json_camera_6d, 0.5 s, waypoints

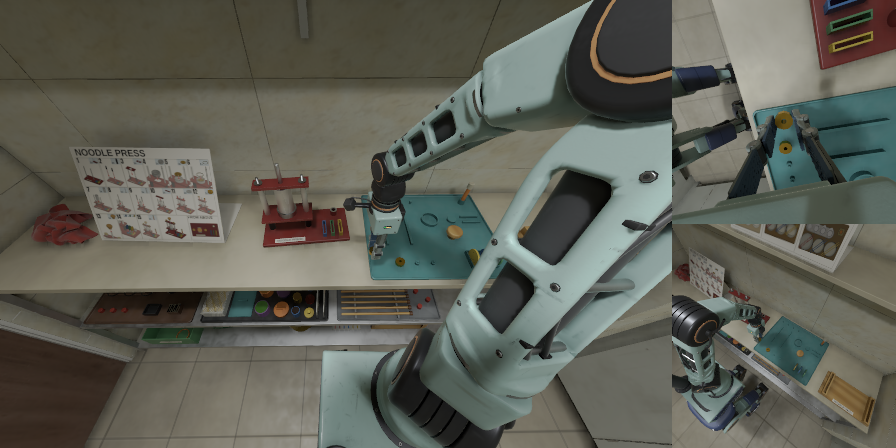R 114 71 656, 0 66 76, -10 -75 65, 29. Base. Camera 617, 0 -65 -76
{"arm": {"position": [0.114, 0.071, 0.656], "rotation": [-0.995, 0.078, -0.061, -0.099, -0.751, 0.652], "gripper": 0.029}, "base": [0.000, 0.000, 0.000]}

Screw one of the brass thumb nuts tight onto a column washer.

{"arm": {"position": [-0.035, -0.016, 0.611], "rotation": [-0.796, 0.459, -0.394, -0.605, -0.599, 0.525], "gripper": 0.021}, "base": [0.000, 0.000, 0.000]}
